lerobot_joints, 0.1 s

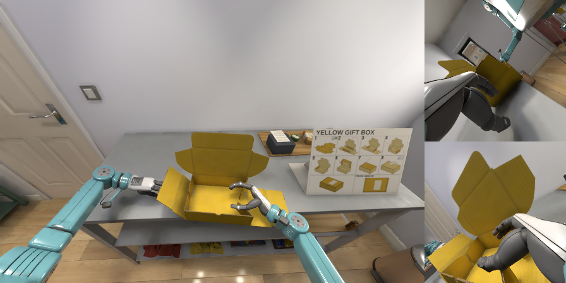R joints -5 13 -4 93 107 -45 -20, 418 -103 78, 8 99 -14, 99 -6 15, 60, tips 20 10 125, 21 85 125, 4 86 125. L joints 32 29 -21 64 103 -84 -101, 464 191 48, 10 -51 -85, 10 86 -50, 59, tips 15 -11 124, 21 -83 125, 5 -86 126. Torso joints 385. Base. Camera 128 -4 602, 77 -4 -63, -5 -100 0
{"right_j1.pos": -4.8, "right_j2.pos": 12.7, "right_j3.pos": -3.7, "right_j4.pos": 92.6, "right_j5.pos": 107.2, "right_j6.pos": -44.5, "right_j7.pos": -20.4, "right_grip.pos": 63, "right_thumb_x.pos": 20.3, "right_thumb_y.pos": 10.1, "right_thumb_z.pos": 124.8, "right_index_x.pos": 21.1, "right_index_y.pos": 85.1, "right_index_z.pos": 125.3, "right_middle_x.pos": 4.5, "right_middle_y.pos": 85.6, "right_middle_z.pos": 125.1, "left_j1.pos": 31.8, "left_j2.pos": 29.4, "left_j3.pos": -20.6, "left_j4.pos": 64.2, "left_j5.pos": 103.1, "left_j6.pos": -83.8, "left_j7.pos": -101.2, "left_grip.pos": 61, "left_thumb_x.pos": 15.2, "left_thumb_y.pos": -10.9, "left_thumb_z.pos": 124.0, "left_index_x.pos": 20.8, "left_index_y.pos": -83.1, "left_index_z.pos": 125.5, "left_middle_x.pos": 5.4, "left_middle_y.pos": -86.3, "left_middle_z.pos": 125.9, "t1.pos": 385.0, "forward.pos": 0.0, "left.pos": 0.0, "turn_left.pos": 0.0}

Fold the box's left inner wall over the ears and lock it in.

{"right_j1.pos": -4.8, "right_j2.pos": 11.8, "right_j3.pos": -3.0, "right_j4.pos": 90.9, "right_j5.pos": 108.6, "right_j6.pos": -45.8, "right_j7.pos": -22.6, "right_grip.pos": 64, "right_thumb_x.pos": 15.5, "right_thumb_y.pos": 8.4, "right_thumb_z.pos": 124.5, "right_index_x.pos": 21.1, "right_index_y.pos": 84.6, "right_index_z.pos": 125.3, "right_middle_x.pos": 4.2, "right_middle_y.pos": 85.1, "right_middle_z.pos": 125.2, "left_j1.pos": 34.6, "left_j2.pos": 31.4, "left_j3.pos": -20.5, "left_j4.pos": 57.7, "left_j5.pos": 102.8, "left_j6.pos": -87.4, "left_j7.pos": -102.2, "left_grip.pos": 60, "left_thumb_x.pos": 15.2, "left_thumb_y.pos": -10.9, "left_thumb_z.pos": 124.0, "left_index_x.pos": 20.6, "left_index_y.pos": -83.2, "left_index_z.pos": 125.6, "left_middle_x.pos": 3.9, "left_middle_y.pos": -83.6, "left_middle_z.pos": 125.6, "t1.pos": 384.7, "forward.pos": 0.1, "left.pos": -0.1, "turn_left.pos": 0.0}
